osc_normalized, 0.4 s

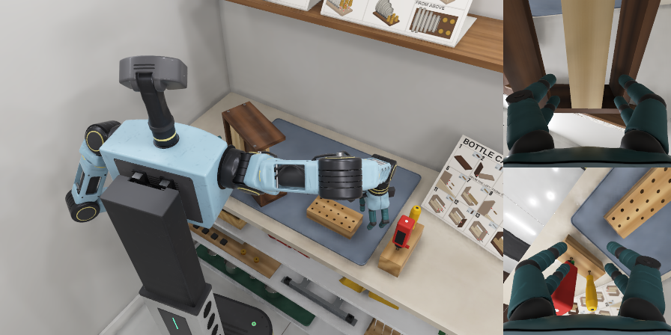R 254 -538 205, 4 1 -100, 87 50 4, 54, tips 19 -35 131, 19 35 131, -19 36 131, -19 -35 131. L 383 27 213, 79 -61 0, 61 79 0, 86, tips 19 51 131, 19 -51 131, -19 -51 131, -19 51 131. Base. Camera -637 -592 1291, 63 32 -71, 38 -92 -8

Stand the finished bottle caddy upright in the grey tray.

[0.001, -0.004, -0.232, 0.000, 0.000, 0.000, 0.03, 0.000, 0.000, 0.000, 0.000, 0.000, 0.000, 0.000, 0.000, 0.000, 0.000, 0.000, 0.000, 0.000, 0.000, -0.228, 0.000, 0.000, 0.000, -0.54, 0.000, 0.000, 0.000, 0.000, 0.000, 0.000, 0.000, 0.000, 0.000, 0.000, 0.000, 0.000, 0.000, 0.000, 0.000]
